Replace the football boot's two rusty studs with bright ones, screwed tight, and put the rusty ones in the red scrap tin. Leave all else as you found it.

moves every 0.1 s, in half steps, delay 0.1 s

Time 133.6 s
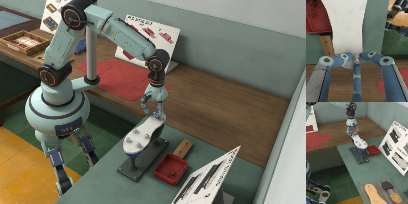C536 R513683479500600500453500588024t500480646i517510646m483510646e436587504

hold
Rt500505500i496498500m504498500
R500500500500504500500
R500500500500510500500t500505500m504498500
R500500500500522500500t500505500i496498500m504498500
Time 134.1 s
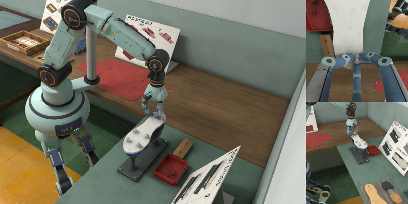C536 R512683479500600500453500588017t500484647i514508646m486508646e436587504

R498500501500556500500t500501500i496498500m504498500
R498500501500590500500i499500500m501499500
R500500500500604500500t500505497i495497497m506496496
R500500500500608500500t500511495i490495494m511494493
R500500500499610498500t500513494i487493493m513492492
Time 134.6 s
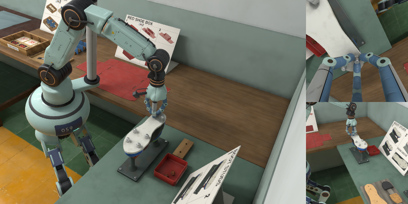C536 R512683480499600500522500598013t500485647i513507646m488507647e436587504

R500500500499608498500
R500500500499608498500t500511495i488493493
R500500500500608500500
R500498500502610499500
R500500500499612498500
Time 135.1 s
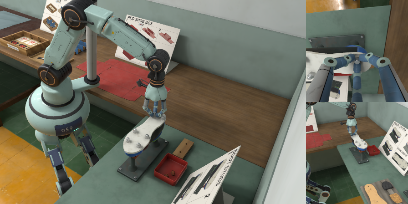C536 R512683480499600500595501531012t500487646i512507646m488507646e436587504

R500500500499608498500
R500500500500608500500
R500500500500608500500
R500500500499608498500
R500500500499608498500
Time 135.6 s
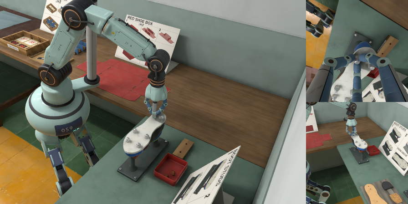C536 R512683480499600500575500434011t500487646i512507646m488507646e436587504

R500500500499608498500
R499500498499608498500
R499500498499610498500
R500500500499610498500
R500500500500608500500i488494493m512491492
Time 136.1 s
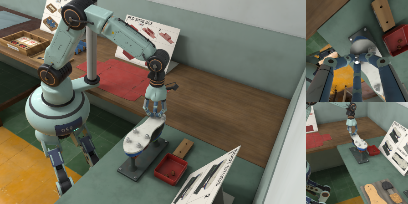C536 R512683480500600499481499402012t500487647i512507646m488507646e436587504

R499500498500610500500
R499500498499610498500
R500500500499608498500
R500500500499606498500
R500500500500588500500
